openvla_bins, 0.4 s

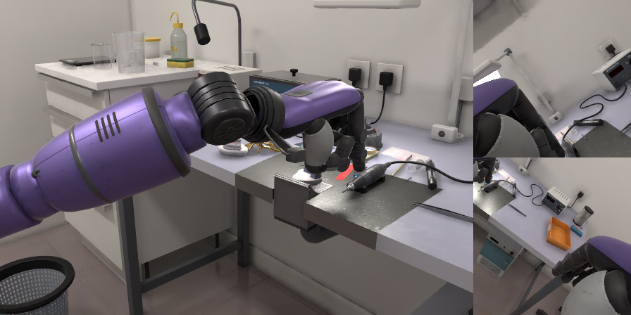R 193 88 254, 1 94 33, 76 -22 61, 168, tips 26 -18 216, 37 182 218, 7 183 219, -22 184 213, -49 181 180. L 231 8 870, 49 62 61, -63 74 -25, 0, tips 37 -77 140, 30 -82 217, 10 -76 130, -18 -70 116, -39 -68 104. Camera 352, -1 -94 -33

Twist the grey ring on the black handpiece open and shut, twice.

128 128 128 128 128 128 255 128 128 128 128 128 128 128 128 128 128 128 128 128 128 128 131 144 130 128 128 128 0 128 128 128 128 127 129 128 128 128 128 128 128 128 128 128
